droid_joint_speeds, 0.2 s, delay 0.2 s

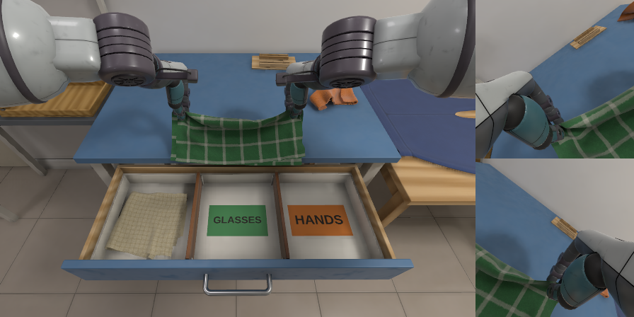R joints 141 50 -118 124 49 -63 84, 715 -145 217, 10 -2 -99, 99 6 10, 0, tips 22 47 152, 29 66 155, 6 64 153. L joints 133 52 -107 123 50 -67 79, 714 146 218, 8 1 -100, -100 5 -8, 0, tips 23 -45 154, 31 -65 155, 6 -64 154. Torso joints 379. Base. Head 0 50. Camera 230 0 599, 64 0 -77, 0 -100 0

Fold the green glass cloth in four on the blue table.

[-0.34, -0.16, 0.04, -0.41, -0.71, 0.18, 0.26, 1.00, 0.000, 0.000, 0.000, 0.000, 0.000, 0.000, 0.000, 0.000, 0.000, -0.29, -0.17, 0.00, -0.41, -0.67, 0.25, 0.19, 1.00, 0.000, 0.000, 0.000, 0.000, 0.000, 0.000, 0.000, 0.000, 0.000, -0.001, 0.000, 0.000, 0.00, 0.00, 0.00]
